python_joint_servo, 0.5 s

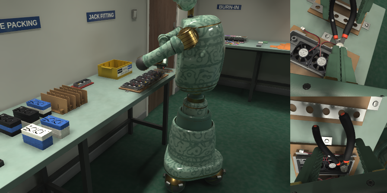R joints 88 87 -105 134 -121 79 110, 301 -320 69, -6 19 -98, -100 -9 4, 56. L joints 67 0 -96 101 -148 49 5, 299 -234 72, -1 -77 -64, -100 1 0, 0. Torso joints 302. Base. Camera -22 1648 607, 22 -90 -38, -97 -24 0
right.servo_j([1.544, 1.516, -1.825, 2.347, -2.103, 1.385, 1.914])
right.gripper.move(0.056)
left.servo_j([1.176, -0.001, -1.671, 1.763, -2.578, 0.857, 0.081])
left.gripper.move(0.000)
torso.move(0.302)
base.move(0.000, 0.000, 0.000)

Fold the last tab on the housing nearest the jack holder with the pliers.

right.servo_j([1.513, 1.511, -1.842, 2.329, -2.123, 1.335, 1.924])
right.gripper.move(0.047)
left.servo_j([1.115, -0.016, -1.702, 1.681, -2.593, 0.793, 0.053])
left.gripper.move(0.005)
